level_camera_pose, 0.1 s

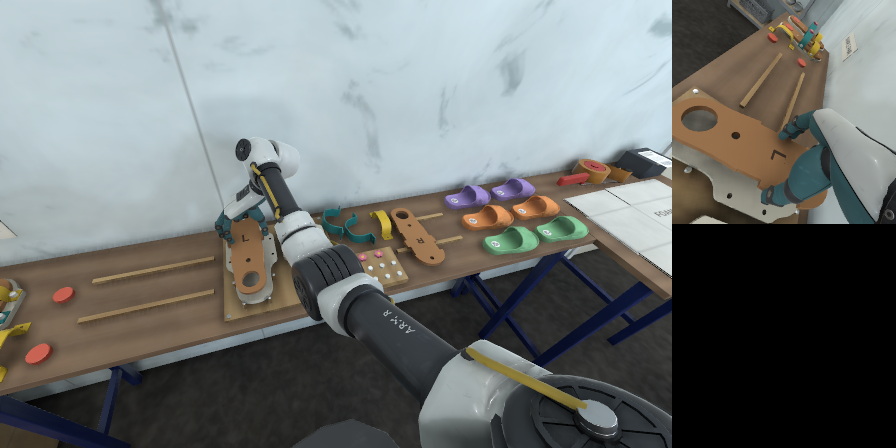R -210 526 504, 0 100 -1, -96 0 -27, 75, tips 14 2 126, 23 86 127, 6 98 125, -10 43 56, -22 42 51. Base. Head -30 40. Camera 614, 2 69 72, 100 -3 0
R447631376500600499404500473075t500500500i500500500m500500500r500500500l500500500 B500500500 E500500

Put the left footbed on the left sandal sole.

R447636376500600500404500472060t500521500i500499500m500481498r500500501 E501500
